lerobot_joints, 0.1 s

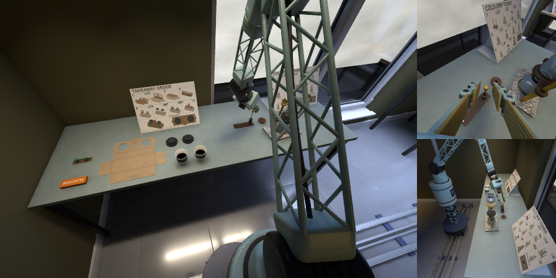R joints 11 48 114 64 -30 155, 846 -308 156, 38 -53 -76, -81 -58 0, 38. Torso joints 220. Base. Camera 56 191 847, 64 -16 -75, -24 -97 0
{"j1.pos": 10.6, "j2.pos": 48.3, "j3.pos": 114.1, "j4.pos": 64.3, "j5.pos": -30.1, "j6.pos": 155.2, "grip.pos": 21, "t1.pos": 220.1, "forward.pos": 0.0, "left.pos": 0.0, "turn_left.pos": 0.0}

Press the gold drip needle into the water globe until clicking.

{"j1.pos": 11.1, "j2.pos": 49.5, "j3.pos": 113.2, "j4.pos": 62.3, "j5.pos": -30.2, "j6.pos": 156.6, "grip.pos": 21, "t1.pos": 220.1, "forward.pos": 0.0, "left.pos": 0.1, "turn_left.pos": 0.0}
